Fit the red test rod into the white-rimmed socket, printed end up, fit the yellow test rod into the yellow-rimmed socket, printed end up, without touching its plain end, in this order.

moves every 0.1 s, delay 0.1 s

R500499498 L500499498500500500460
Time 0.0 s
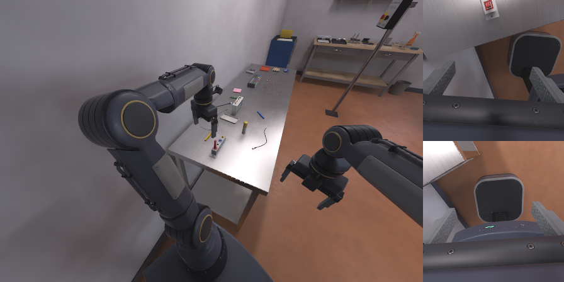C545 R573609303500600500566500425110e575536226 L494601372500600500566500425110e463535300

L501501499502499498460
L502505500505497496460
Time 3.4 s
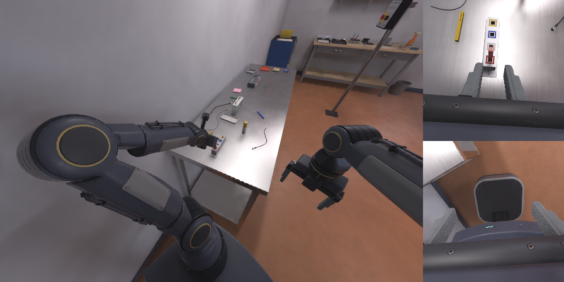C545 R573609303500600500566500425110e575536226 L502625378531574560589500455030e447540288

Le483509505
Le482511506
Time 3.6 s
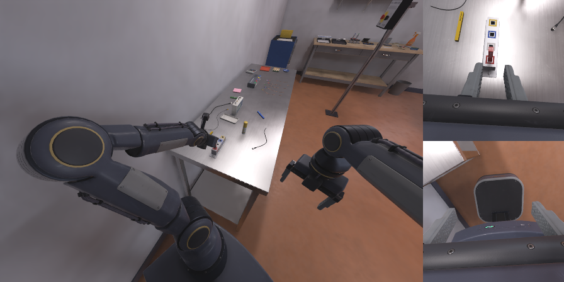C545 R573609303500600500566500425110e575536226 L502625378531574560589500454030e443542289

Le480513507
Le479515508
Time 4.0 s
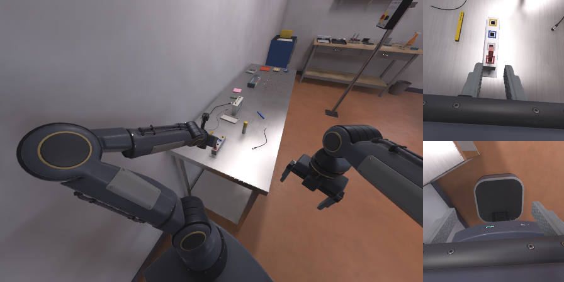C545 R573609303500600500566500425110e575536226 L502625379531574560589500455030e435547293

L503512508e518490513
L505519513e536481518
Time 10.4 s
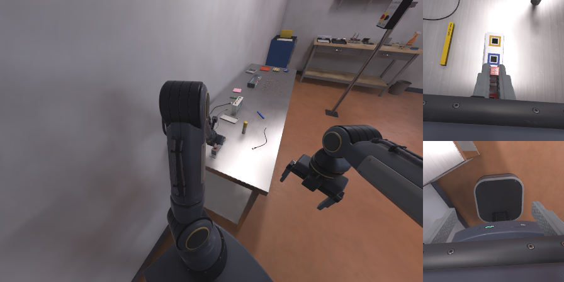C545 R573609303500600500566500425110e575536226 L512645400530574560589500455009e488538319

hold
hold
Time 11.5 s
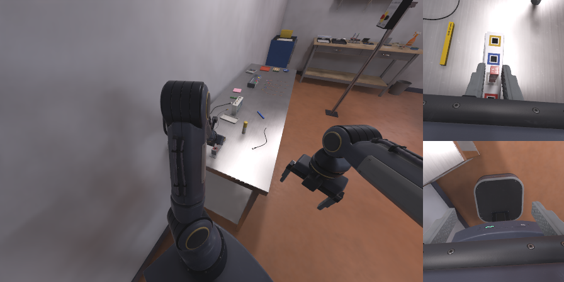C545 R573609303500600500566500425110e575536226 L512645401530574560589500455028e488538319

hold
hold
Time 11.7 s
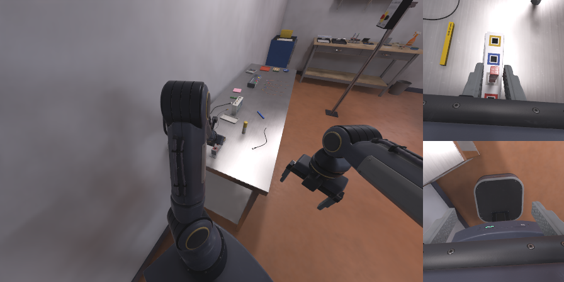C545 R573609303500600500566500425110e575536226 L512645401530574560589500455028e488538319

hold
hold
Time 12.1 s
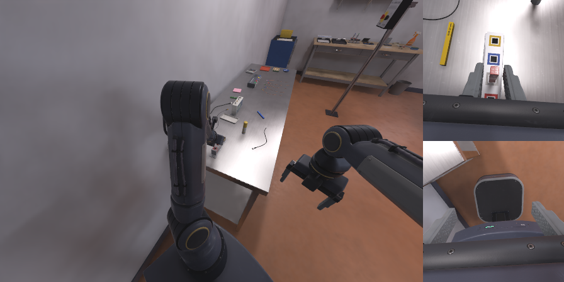C545 R573609303500600500566500425110e575536226 L512644400530574560589500454028e487538318

L492481484504500498500
L491477483505500498500
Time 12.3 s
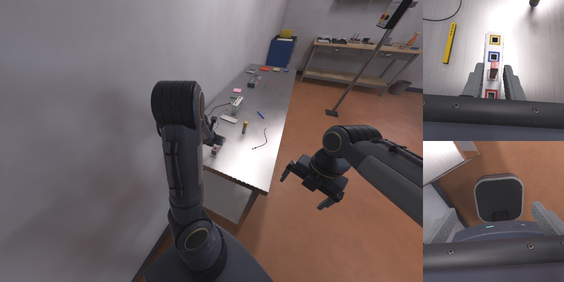C545 R573609303500600500566500425110e575536226 L510640397531572562589500454028e482536314

L490476484505499499500
L489486491503497502500
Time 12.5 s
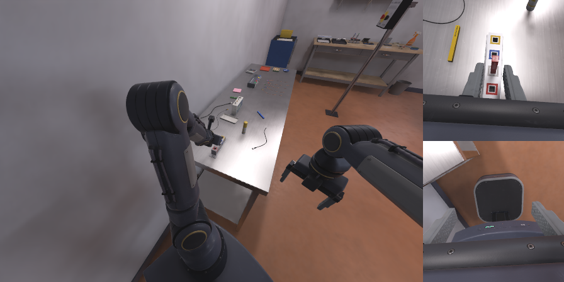C545 R573609303500600500566500425110e575536226 L508635394532569565589501455028e473535308

L488495497500496505500
L488497501500495506500
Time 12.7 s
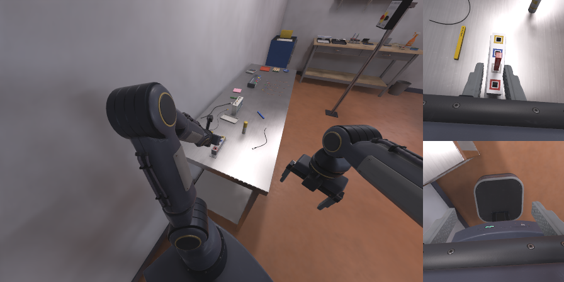C545 R573609303500600500566500425110e575536226 L506634393528570566591504458028e472535306

L486495502500494507500
L486494502501494507500
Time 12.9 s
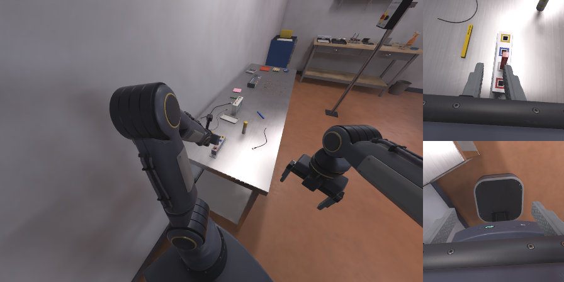C545 R573609303500600500566500425110e575536226 L502634394521571567592509462028e476534304

L486495502501494506500
L484496503499493508500
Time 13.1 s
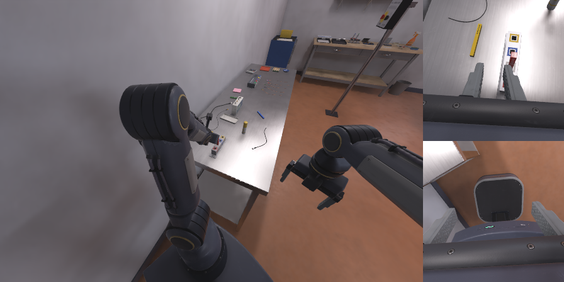C545 R573609303500600500566500425110e575536226 L500633395515572568593513466028e481533303

L474500506491490513500e521500503
L465505507483488518500e520504514
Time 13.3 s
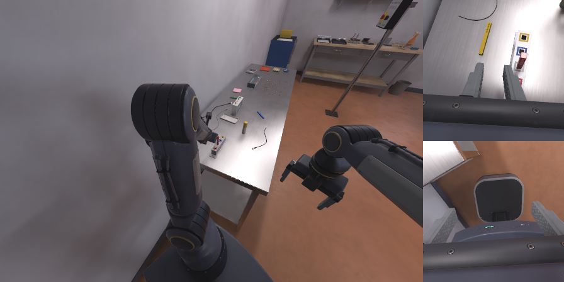C545 R573609303500600500566500425110e575536226 L494633397503576565594520472028e486533303

L469509503475490515500e514507525
L475511498470492511500e513511533
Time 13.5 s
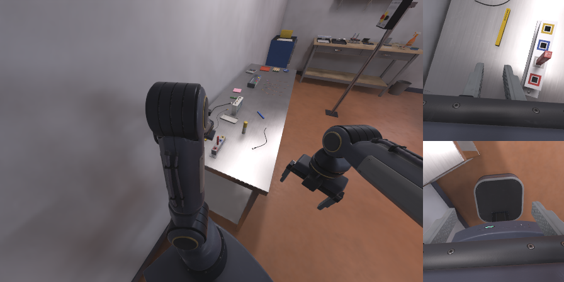C545 R573609303500600500566500425110e575536226 L487635398489585551593527475028e489534308

L481512494466495507500e518515539
L484512492465496505500
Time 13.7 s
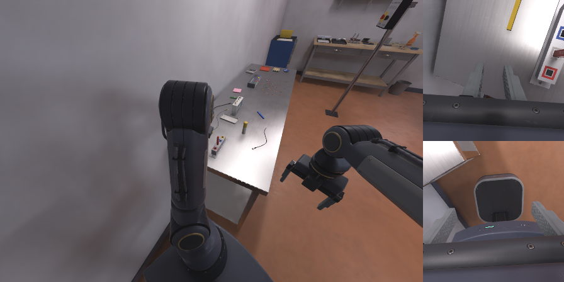C545 R573609303500600500566500425110e575536226 L483637397482594528593526472028e492537316

L486512491464495504500
L487511490465495503500
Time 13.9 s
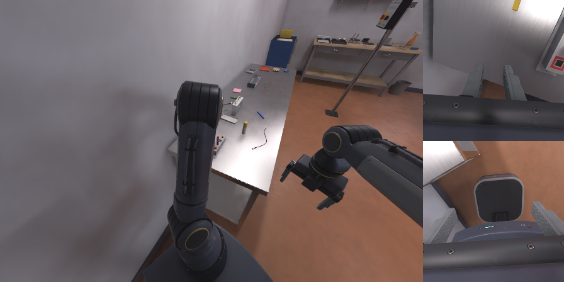C545 R573609303500600500566500425110e575536226 L481640395479598502593521469028e498543326

L487510490465495502500
L489509490465496501500
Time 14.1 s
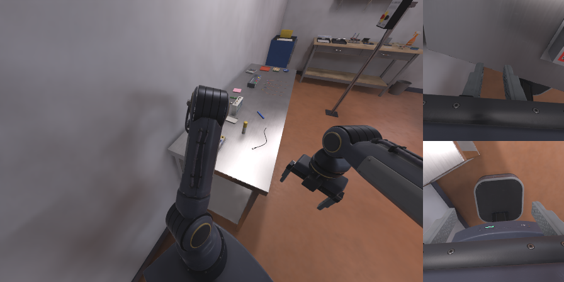C545 R573609303500600500566500425110e575536226 L478643394478594476594514468028e501552338

L491507490468496501500
L492506491471496501500
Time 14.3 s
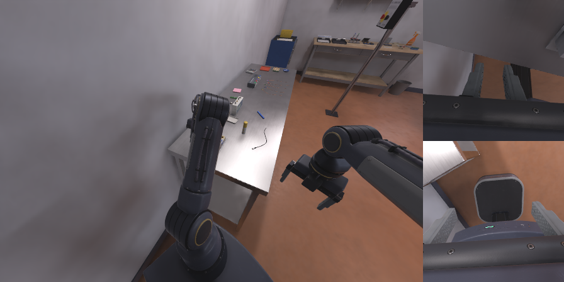C545 R573609303500600500566500425110e575536226 L476645392478586453594507468028e502563348

L494503493479497501500
L496501495486498501500
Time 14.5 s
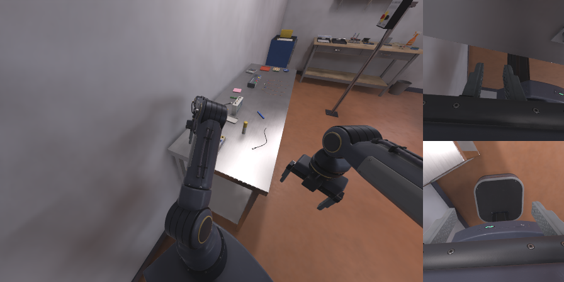C545 R573609303500600500566500425110e575536226 L475646391479576439595502469028e501572354

L498499497493499500500
hold
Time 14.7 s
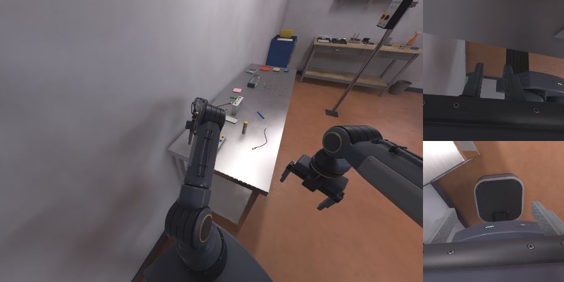C545 R573609303500600500566500425110e575536226 L474646390479572434595500470028e500576357

hold
hold
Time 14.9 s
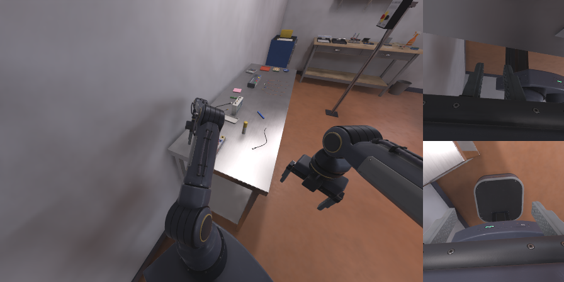C545 R573609303500600500566500425110e575536226 L474646390480572434595500470028e500576357

B501503497
B506512489
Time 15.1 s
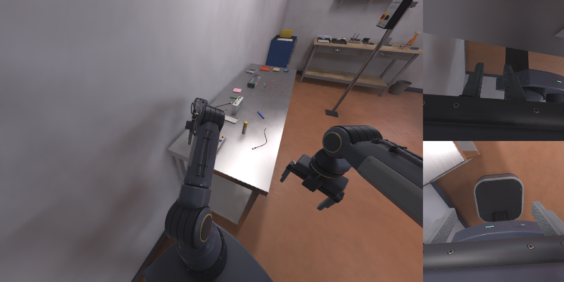C545 R573609303500600500566500425110e575536226 L474646391479572434595500470028e500576357

B512526477
B519539466
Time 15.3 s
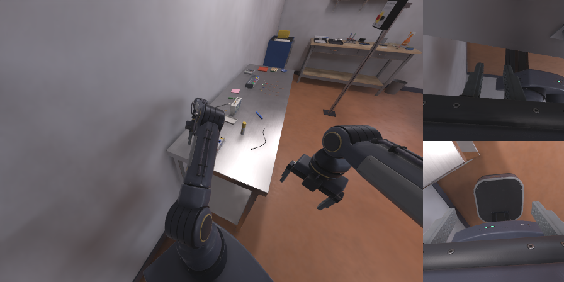C544 R573609304500600500566500425110e575536228 L474645391479572434595500470028e500576358

B523548459
B525550457
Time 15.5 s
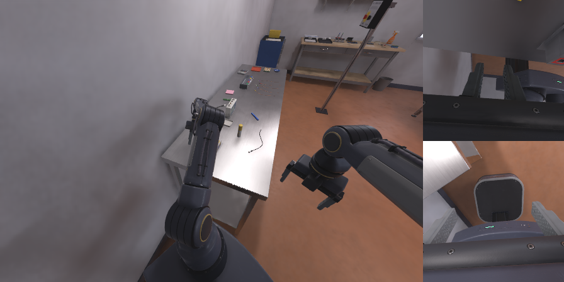C545 R573609303500600500566500425110e575536226 L474646391479572434595500470028e500576357

B523547458
B521542462
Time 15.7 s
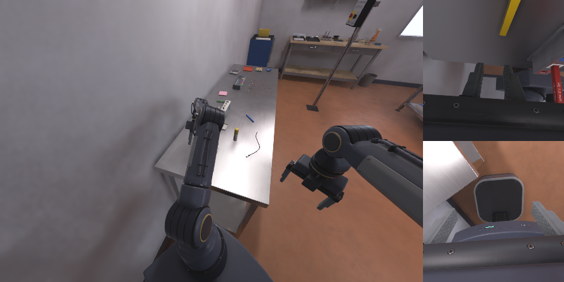C545 R573609303500600500566500425110e575536226 L474646390479572434595500470028e500576356

B515531472
B508516485
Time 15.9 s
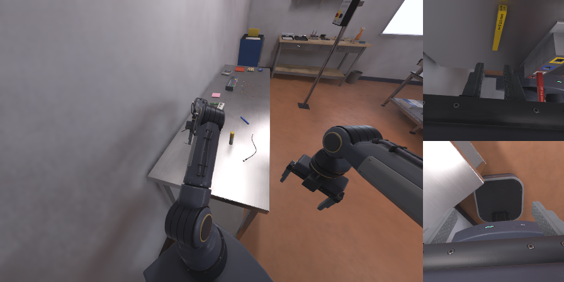C545 R573609302500600500566500425110e575536224 L475646390479572434595500470028e501576355

hold
hold
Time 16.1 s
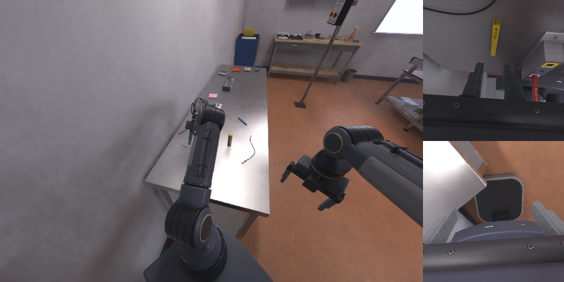C545 R573609302500600500566500425110e575536224 L474646390479572434595500470028e501575355

hold
hold
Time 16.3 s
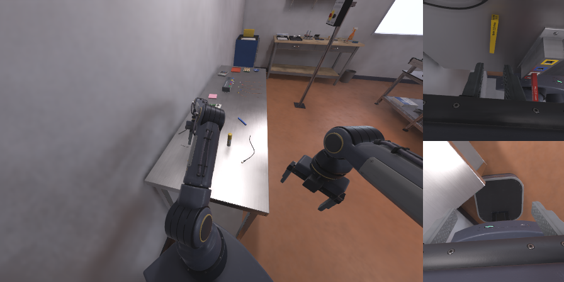C545 R573609303500600500566500425110e575536226 L474645390479572434595500470028e500576357

hold
hold
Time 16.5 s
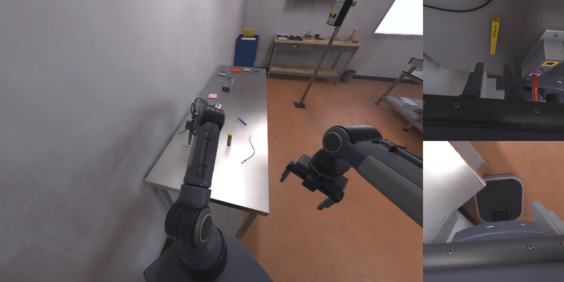C545 R573609303500600500566500425110e575536226 L474646390479572434595500470028e500576357

hold
L500505500
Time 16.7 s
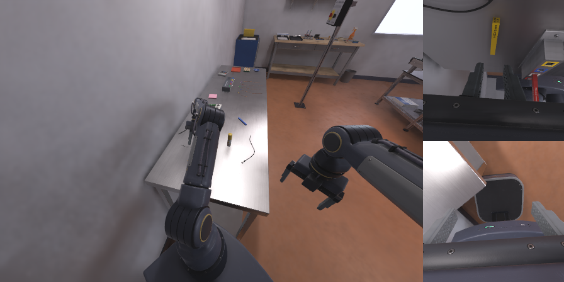C545 R573609303500600500566500425110e575536226 L474646390479572434595500470028e500576357

L500513502
L500520502
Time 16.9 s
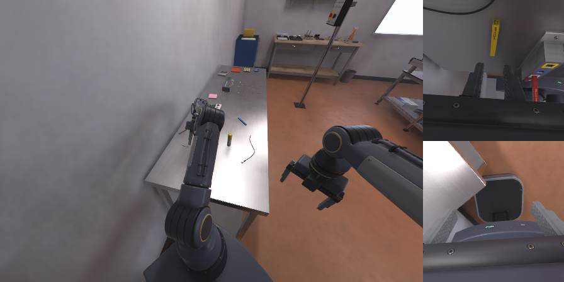C545 R573609303500600500566500425110e575536226 L474649391479572434595500470028e500578358

L500524502
L500522500
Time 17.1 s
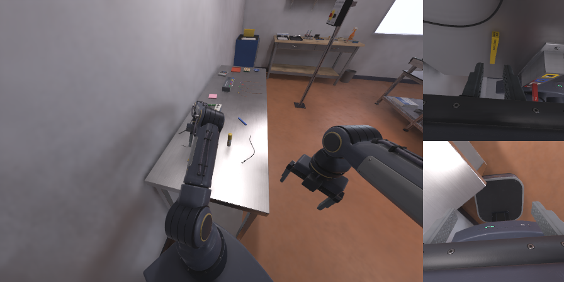C545 R573609303500600500566500425110e575536226 L474654392479572434595500470028e500581359

L499519498
L499513497
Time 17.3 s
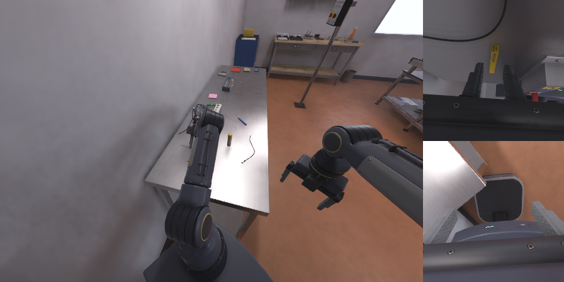C545 R573609303500600500566500425110e575536226 L474658392479572434595500470028e500583360

L500508498
L500503499
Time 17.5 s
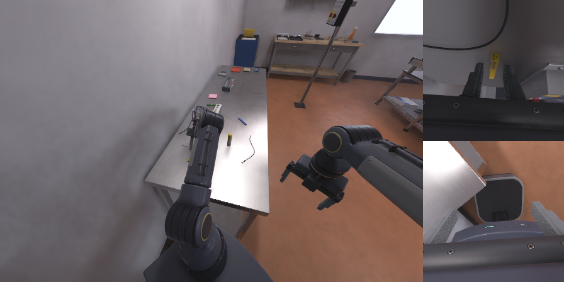C545 R573609303500600500566500425110e575536226 L474660391479572434595500470028e500584361

hold
hold
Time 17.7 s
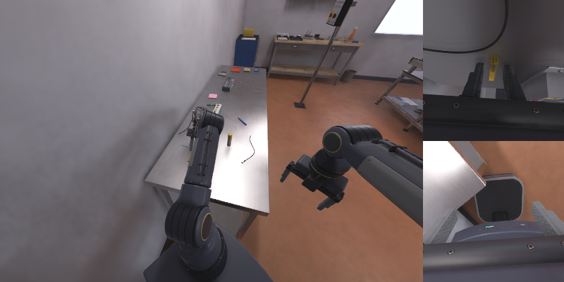C545 R573609303500600500566500425110e575536226 L474661392479572434595500470028e500585361

L500499498500500500472
hold
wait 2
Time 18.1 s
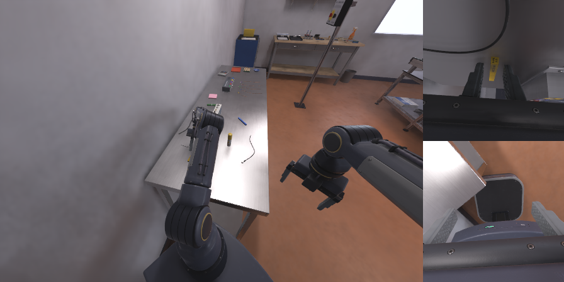C545 R573609303500600500566500425110e575536226 L474661391479572434595500470021e500585361

hold
hold
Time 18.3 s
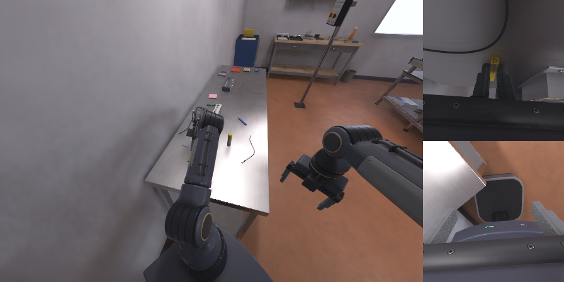C545 R573609303500600500566500425110e575536226 L474661391479572434595500470009e500585361

hold
hold
L500493499
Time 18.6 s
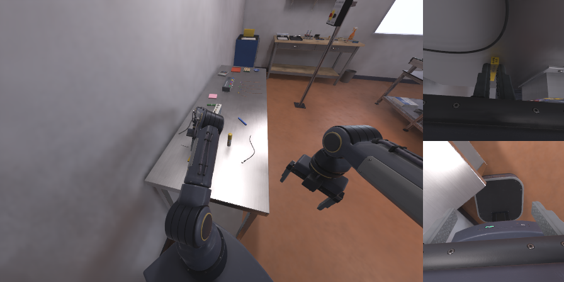C545 R573609303500600500566500425110e575536226 L474661391479572434595500470009e500584361

L500487499
L500480499
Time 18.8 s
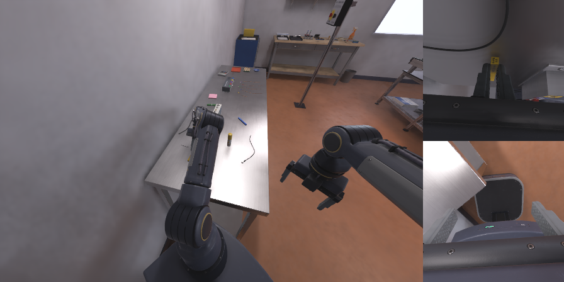C545 R573609303500600500566500425110e575536226 L474658392479572434595500470009e500583360

L500476498
L500478498
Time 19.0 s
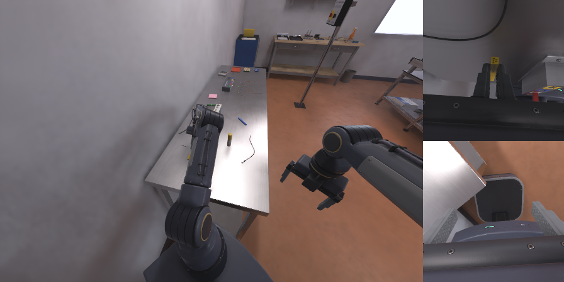C545 R573609303500600500566500425110e575536226 L474654392479572434595500470009e500581359

L500483498
L500491499
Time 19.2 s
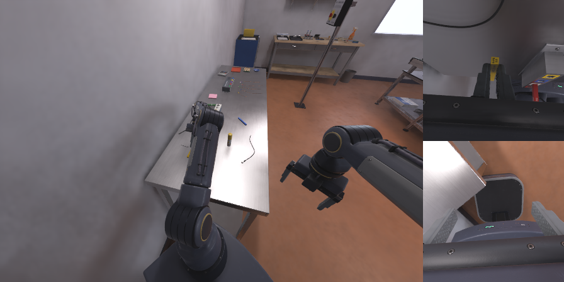C545 R573609303500600500566500425110e575536226 L474650392479572434595500470009e500579358

hold
L500499498
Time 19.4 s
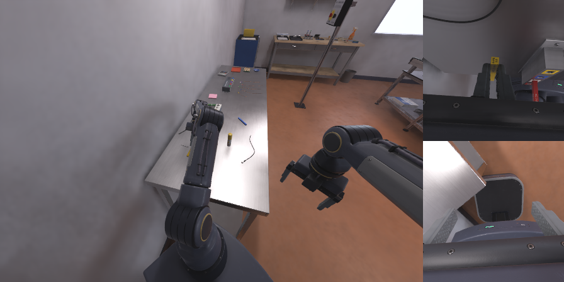C545 R573609303500600500566500425110e575536226 L474649392479572434595500470009e499579358

hold
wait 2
Le490498501
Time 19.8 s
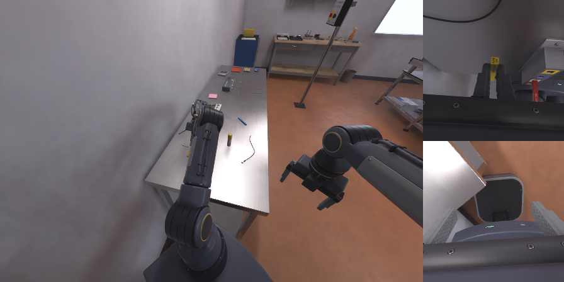C545 R573609303500600500566500425110e575536226 L474649392479572434595500470009e500578358

Le484496501
Le483496501
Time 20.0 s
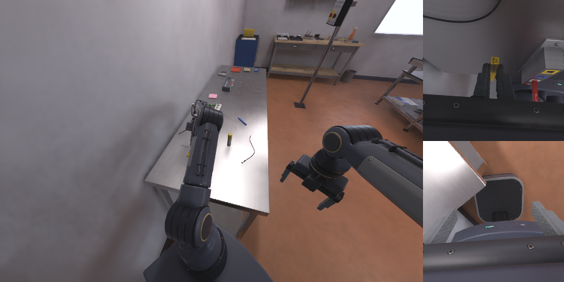C545 R573609303500600500566500425110e575536226 L474649391479572434595500470009e496577358

L500498499501499500500e487497500
L502495498503497502500e493492497
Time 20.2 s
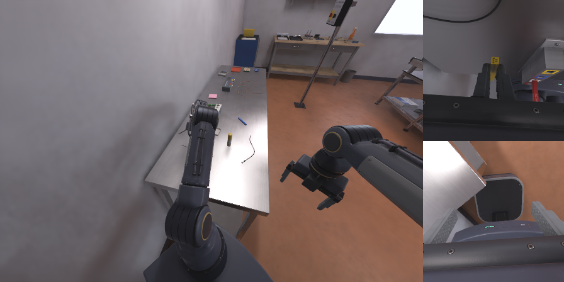C545 R573609303500600500566500425110e575536226 L474649392479572434596500470009e493576358

L504490496506494504500
L508483494513490507500
